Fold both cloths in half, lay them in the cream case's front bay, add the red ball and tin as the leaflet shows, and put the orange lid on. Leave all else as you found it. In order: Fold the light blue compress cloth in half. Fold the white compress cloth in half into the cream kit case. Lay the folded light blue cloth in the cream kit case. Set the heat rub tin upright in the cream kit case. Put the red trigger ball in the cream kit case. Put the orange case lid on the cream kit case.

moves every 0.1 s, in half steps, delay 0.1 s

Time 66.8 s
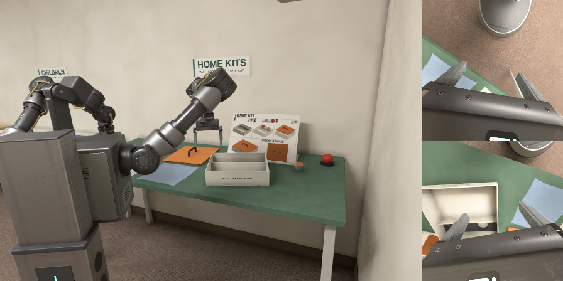C516 R493598556500600500400500495110e508520496 L382602530500600500400500495110e321519538

hold
R500494500 L500494500
R500480500e500482500 L500480500e500482500
R500462500e500462500 L500462500e500464500
R498446500e498448500 L500446498e500448498
R498442498e498446498 L498444498e497446496
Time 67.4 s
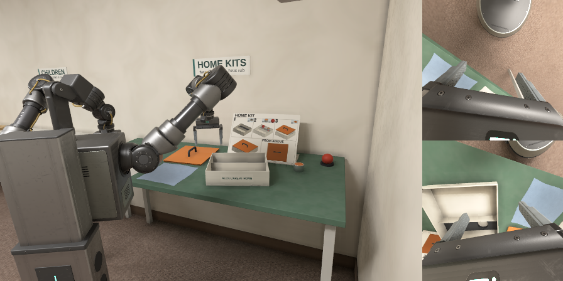C516 R493593557500600500400500495110e507514496 L382597531500600500400500495110e320514538

R500444498e498448498 L498444500e497448496
R500450500e500450500 L500450500e500450500
R500462500e505456503 L500462500e503458506
Le503474506
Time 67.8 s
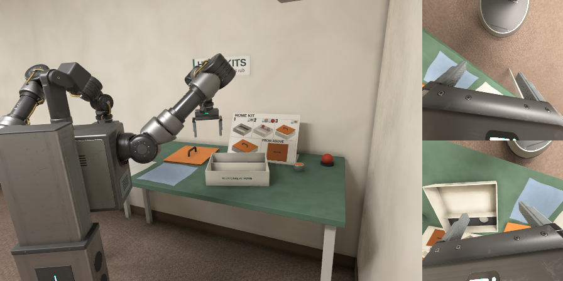C516 R493583556500600500400500495110e507504496 L382587530500600500400500495110e320504538

hold
hold
L500498500
hold
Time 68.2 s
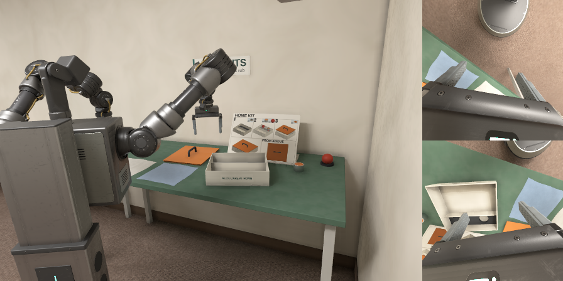C516 R493582556500600500400500495110e508503496 L382586530500600500400500495110e321503538

hold
R500498500500500500460 L497508508500492500460e498496498
R500500500500500500460 L495516521500480500460e495494497
R500500500500500500460 L490526532500470500460e493504505
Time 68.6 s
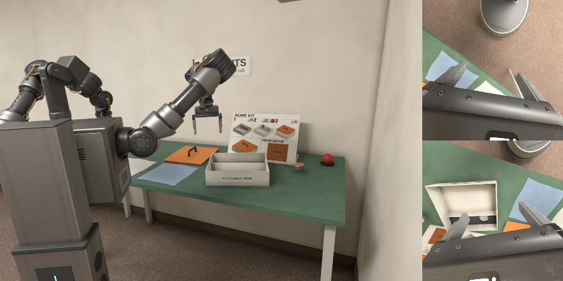C516 R493581556500600500400500495102e508503496 L382586531500600500400500493100e320502538

R500500500500500500460 L487532538500464500460e490518516
R500498500500500500472 L486536542500460500473
L486538544500458500500
L486538544502458500500
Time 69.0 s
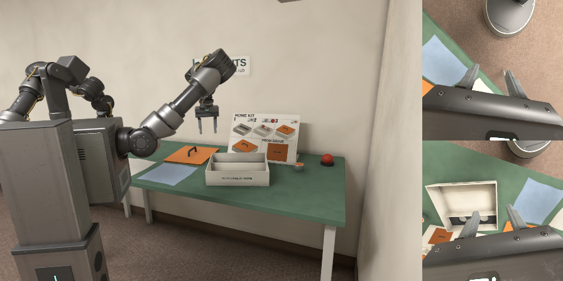C516 R493581556500600500400500495052e508503496 L379592538500600500405500469052e319507541

L486538544502458500500
L486536542500456500500
R498500500 L486538542500456500500
L486538542500458500500
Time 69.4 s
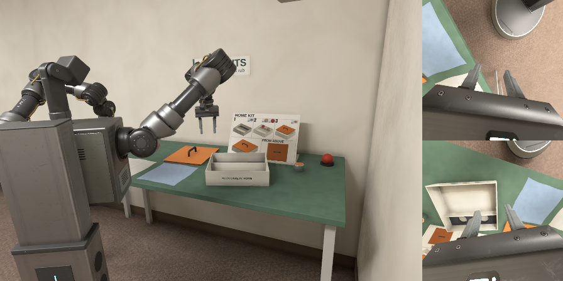C516 R493581556500600500400500495052e508503496 L377600546500600500417499444052e317513546

L486538544502458500500
L486536544502458500500
L486538544500458500500
L488538544500458500500
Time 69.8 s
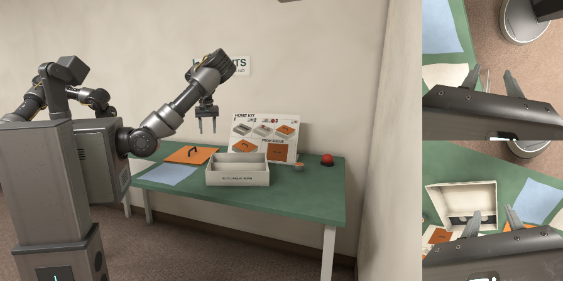C516 R493581556500600500400500495052e508503496 L374607555500600500436500424052e315520550

L488538544500458500500
L488536542502458500500
L486536542502458500500
L486536542502460500500
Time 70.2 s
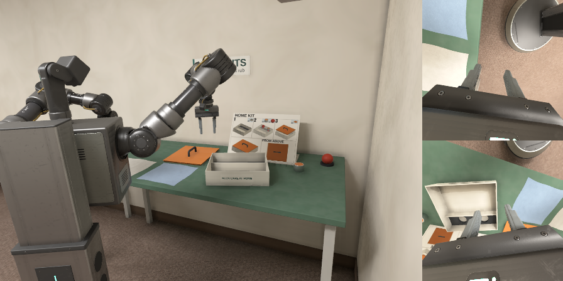C516 R493581557500600500400500495052e508503496 L372614563500600500459500409052e314526553

L486536540500462500500
L489530534500468500500
L494520525500476500500
L496510513502486500500
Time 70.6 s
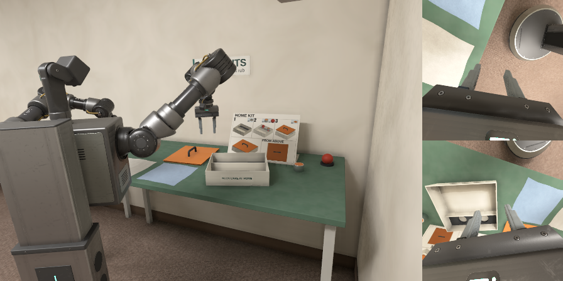C516 R493581557500600500400500495052e508503496 L370620570500600500481499402052e314532555

hold
hold
hold
L500500500
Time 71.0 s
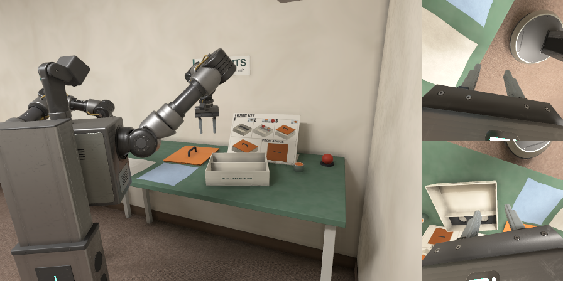C516 R493581556500600500400500495052e508503496 L370621571500600500485500401052e313532555

hold
R504500497
R507502495500502502500
R513504490503504504500
R516508486503506508500
R521512481503506510500e526522468
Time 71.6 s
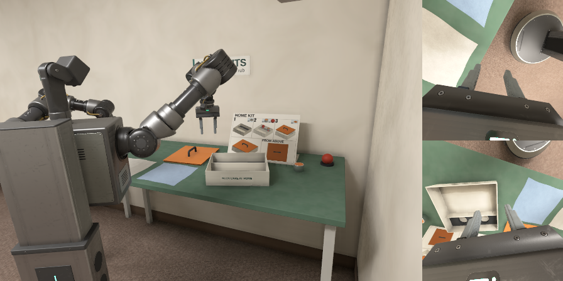C516 R494582555498600501400498497052e510506493 L370621571500600500485500401052e313532555

R525518478504506512500e529526463
R525522476506508511500e533532459
R523530475506508513500e540544456
R518536473505508518500e542554456
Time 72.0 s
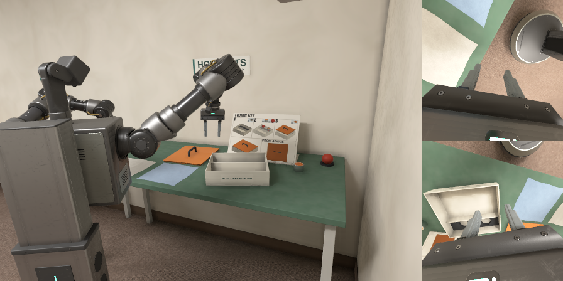C516 R499585551491600504400491501052e517512486 L370621571500600500485500401052e313532555

R514544472505506521500e544564455
R506552475505504523500e544574457
R497558480505502523500e543582463
R484564486506500525500e541592474
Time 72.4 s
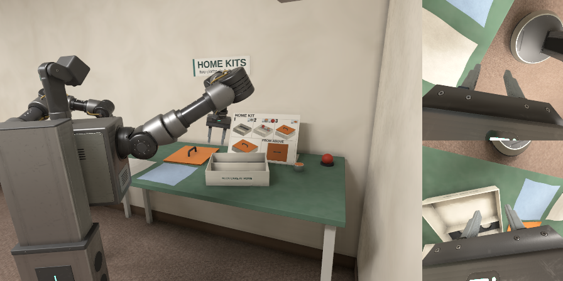C516 R501594546477597508403477504052e525525478 L370621571500600500485500401052e313532555

R469568492506496527500e536600485
R452570501506492529500e532606495
R437570509506486529500e526612512
R421566515506482529500e520612525
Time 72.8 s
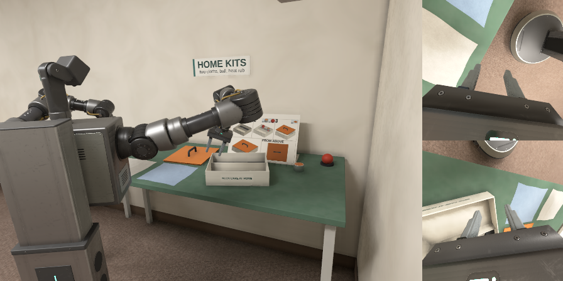C516 R495607545460591511409459500052e531545476 L370621571500600500485500401052e313532555

R404560522506478529500e512612543
R389552528508474527500
R378542534510468525500e494596574
R367532533511464523500e484586589
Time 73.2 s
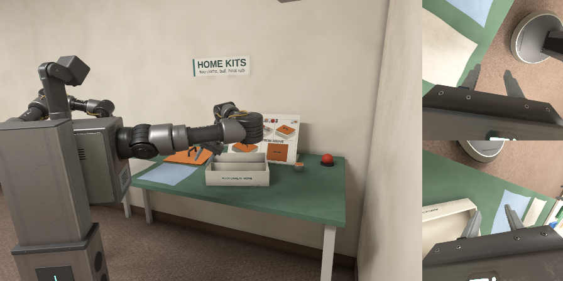C516 R477618550442581507419444485052e532565486 L370621571500600500485500401052e313532555

R359518534511458519500e473568607
R357510529512456514500e464552614
R358500524513454508500e455532620
R365492515515452504500e447514621
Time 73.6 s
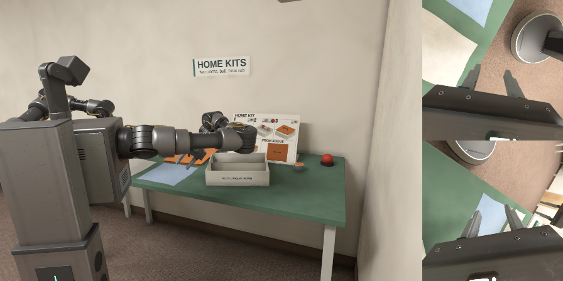C516 R451622556433574496433437460052e526576507 L370621571500600500485500401052e313532555

R370486511516450500500e439494622
R383484505518452495500e436472616
R397484501519454489500e431458609
R413486498520456485500e429440599
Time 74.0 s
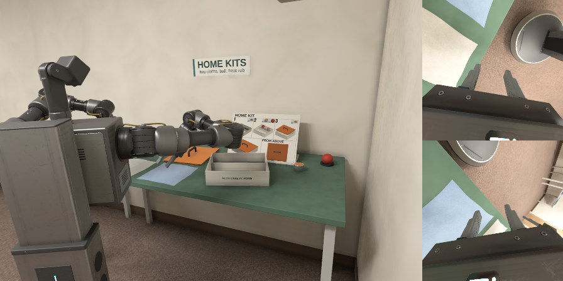C516 R427620558437576483449443435052e514572529 L370621571500600500485500401052e313532555

R427486496521458481500e426430589
R443488498521460477500e425422580
R458488500521464475500e425414565
R472492504520468473500e427410553
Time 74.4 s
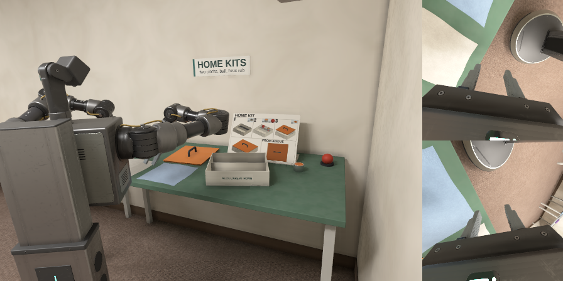C516 R414617557453586478463459416052e499558545 L370621571500600500485500401052e313532555

R485492508520472473500e433406538
R494490511522476473500e435408527
R502488512520478473500e438408517
R508488513518482473500e443416510
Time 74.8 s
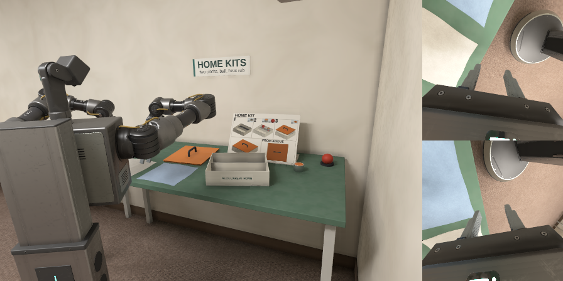C516 R411616559473595484474477406052e487541550 L370621571500600500485500401052e313532555

R512488514517484475500e446420504
R514488516517486477500e452432501
R516486514515488480500e457440496
R516486514514492482500e463450495
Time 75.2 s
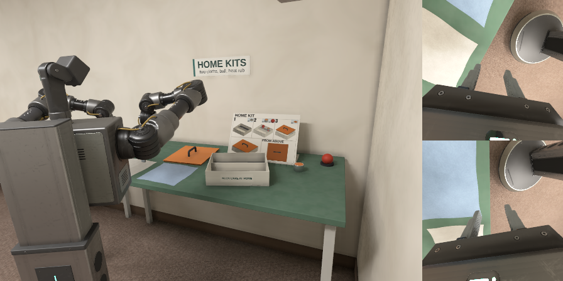C516 R414614562489599493481491402052e478528551 L370621571500600500485500401052e313532555

R514488512510494484500e471458494
R512490510508496489500e475466494
R509494507505496491500
R505496503
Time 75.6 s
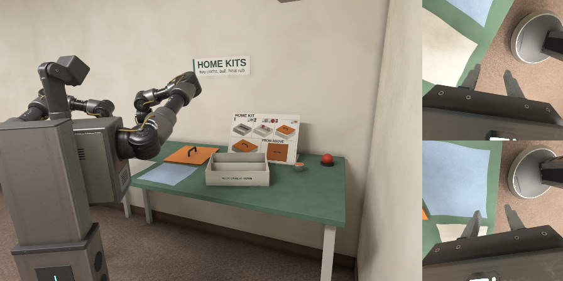C516 R416611564498600499484499401052e473521550 L370621571500600500485500401052e313532555

R502498502
hold
hold
hold
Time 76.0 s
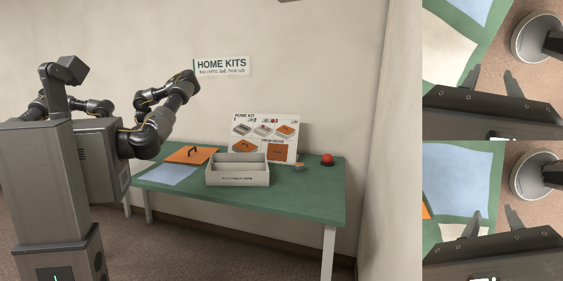C516 R417611564500600500485500401052e473521550 L370621571500600500485500401052e313532555

B501500498
B509500489
B523499473
R503502504 L503502504 B539498455
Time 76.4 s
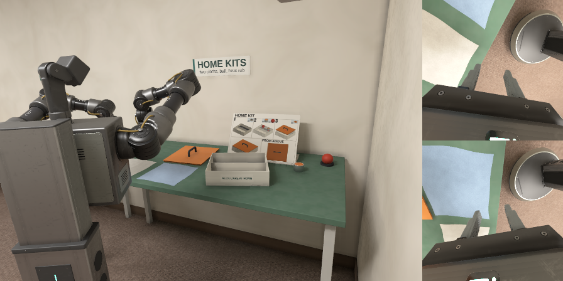C516 R420610565500600500482500402052e476521550 L373620574500600501482501402052e317532561

B550497442
R507506507500502500500 L507506507 B557497436
B558497433
L502498498500502500500 B554497437
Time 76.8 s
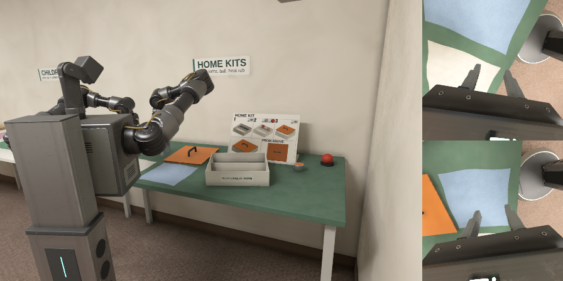C516 R441611579500600500464500407052e493521553 L397621596500600500465500406052e338532592

B545498447
B533499462
B516499481
R493496497 L493496495
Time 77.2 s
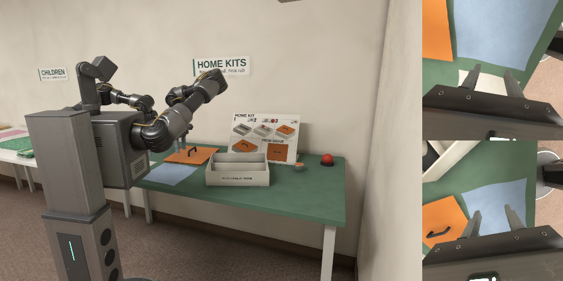C516 R456612585500600500454500411052e504521552 L414622607500600500454500411052e355532609

L491494493
R493496497500498500500
L500502502500498500500
hold
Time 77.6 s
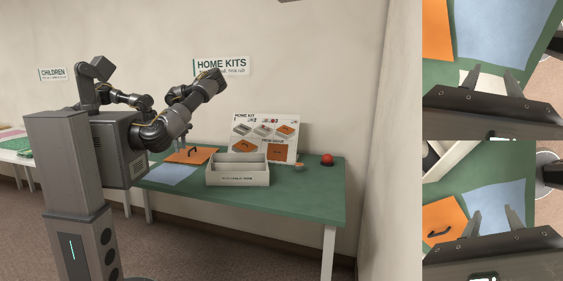C516 R455611584500600500454500411052e503521552 L412621606500600500454500411052e354532609

R502500500
hold
hold
hold
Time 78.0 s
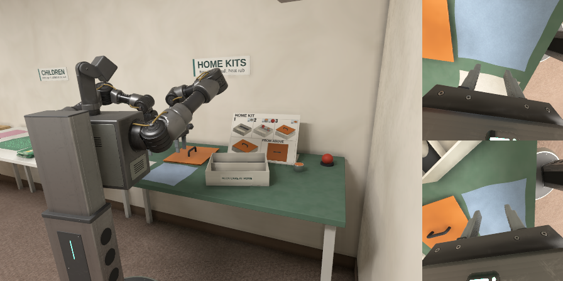C516 R455611584500600500454500411052e504521552 L412621606500600500454500411052e354532609

hold
hold
R500526498 L500516498 B500500500
R499556496 L499536496
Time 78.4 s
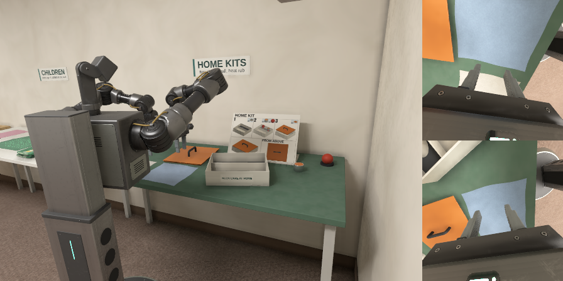C516 R455612584500600500454500411052e504521553 L413622606500600500454500411052e354533609

R499592496 L499560496
R500608498 L502570498
R500610498e499574536 L500572498498500500500
R499600496e496568531 L499564496
